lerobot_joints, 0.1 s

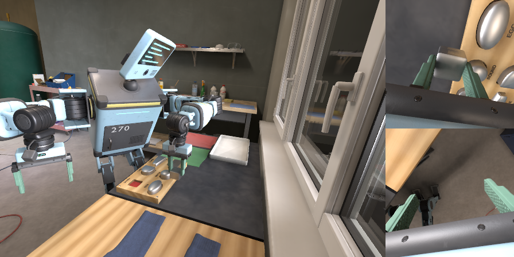R joints 130 75 -88 121 -85 96 -134, 429 -367 123, 0 0 -100, 0 -100 0, 110. L joints 133 20 -99 94 97 -84 15, 522 55 89, 1 1 -100, -85 -53 -2, 44. Torso joints 292. Base. Camera 1093 -316 488, -76 58 -30, 59 80 7
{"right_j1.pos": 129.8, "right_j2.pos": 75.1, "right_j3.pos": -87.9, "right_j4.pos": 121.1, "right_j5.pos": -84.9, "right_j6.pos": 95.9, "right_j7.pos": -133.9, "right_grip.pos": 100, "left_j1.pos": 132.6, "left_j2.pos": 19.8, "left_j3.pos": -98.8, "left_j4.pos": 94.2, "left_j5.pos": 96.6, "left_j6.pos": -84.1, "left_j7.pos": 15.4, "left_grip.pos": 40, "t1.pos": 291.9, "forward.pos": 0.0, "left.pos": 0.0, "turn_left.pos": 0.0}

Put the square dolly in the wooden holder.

{"right_j1.pos": 129.7, "right_j2.pos": 75.2, "right_j3.pos": -88.0, "right_j4.pos": 121.1, "right_j5.pos": -85.1, "right_j6.pos": 95.7, "right_j7.pos": -133.9, "right_grip.pos": 100, "left_j1.pos": 132.3, "left_j2.pos": 14.0, "left_j3.pos": -97.9, "left_j4.pos": 95.6, "left_j5.pos": 96.6, "left_j6.pos": -84.1, "left_j7.pos": 23.5, "left_grip.pos": 31, "t1.pos": 293.1, "forward.pos": 0.0, "left.pos": -0.1, "turn_left.pos": 0.0}
